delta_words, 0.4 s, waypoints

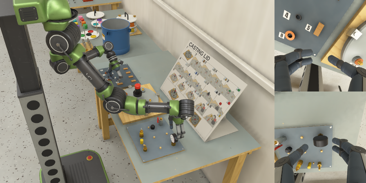R 211 1059 1045, 0 100 0, 38 0 -93, 63, tips 0 -41 145, 12 40 147, -12 40 146. L -153 1094 1579, -3 99 -13, 72 -7 -69, 35, tips 0 27 129, 12 -26 131, -12 -26 131. Base. Camera 1987, 0 60 80, 100 -1 0

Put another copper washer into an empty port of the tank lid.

R right 0 open 1t500500500i500500500m500500500 L left 42 down 30 away 85 tipnear 1 ccw 8 tipleft 2 close 1t500500500i500500500m500500500 B500500500
